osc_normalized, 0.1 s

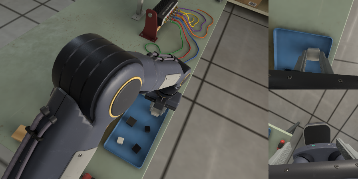R 375 41 359, 0 0 -100, 0 -100 0, 110. L 425 567 34, 0 0 -100, 88 -47 0, 29. Camera 241 248 626, 15 56 -81, 99 -9 12

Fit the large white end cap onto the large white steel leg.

[0.000, 0.000, 0.000, 0.000, 0.000, 0.000, -1.00, -0.100, -0.022, 0.075, -0.002, 0.003, -0.014, 1.00]
